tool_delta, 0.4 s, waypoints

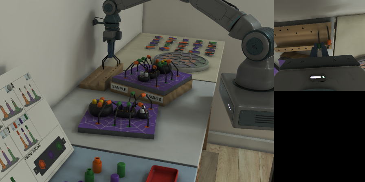R -96 523 1789, 0 100 0, 25 0 97, 12. Base. Camera 1419, 2 36 93, 100 -5 0

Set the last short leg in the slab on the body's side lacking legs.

R498490450499500501488 B500500500
